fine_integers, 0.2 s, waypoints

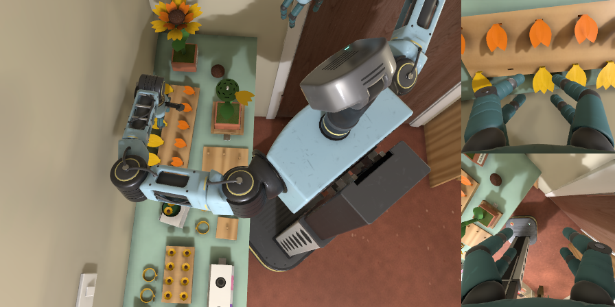R 397 -245 353, 1 0 -100, -1 -100 0, 74, tips 19 -45 131, 19 45 131, -19 45 131, -19 -45 131. L 510 234 77, 5 5 -100, -63 78 0, 40, tips 19 28 131, 19 -28 131, -19 -28 131, -19 29 130. Base. Camera -40 367 1284, 23 -19 -95, -62 -78 0
39715,-24547,35322,-31410,219,-196,7432,1858,-4541,13068,1857,4511,13105,-1857,4487,13094,-1857,-4507,13073,50991,23375,7659,-10295,28968,380,4027,1858,2828,13078,1857,-2819,13121,-1857,-2843,13078,-1857,2866,13050,0,0,0

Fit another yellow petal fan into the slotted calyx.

39732,-24571,35322,-31410,217,-199,7481,1859,-4624,13061,1857,4602,13100,-1857,4578,13089,-1857,-4589,13067,50933,24778,6296,-11680,28461,436,4015,1858,2840,13078,1857,-2807,13120,-1857,-2860,13054,-1857,2895,13055,-20,8,2
